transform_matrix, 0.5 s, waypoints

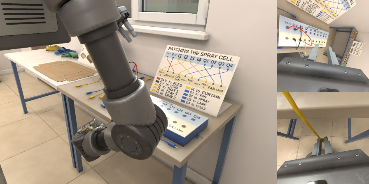R 329 -68 657, 62 18 -76, 27 -96 -1, 11. L 526 41 1089, 26 -62 -74, 0 -77 64, 30. Base. Camera -83 -600 1208, 66 64 -40, 70 -71 1
right matrix: 0.738 0.267 0.620 0.329 0.197 -0.964 0.180 -0.068 0.645 -0.011 -0.764 0.657; gripper: 0.011
left matrix: 0.967 0.002 0.256 0.526 0.166 -0.766 -0.621 0.041 0.195 0.643 -0.740 1.089; gripper: 0.030
base: 0.000 0.000 0.000

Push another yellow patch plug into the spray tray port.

right matrix: 0.712 0.362 0.602 0.312 0.269 -0.932 0.242 -0.072 0.648 -0.010 -0.761 0.756; gripper: 0.000
left matrix: 0.967 0.002 0.256 0.526 0.166 -0.766 -0.621 0.040 0.195 0.643 -0.741 1.089
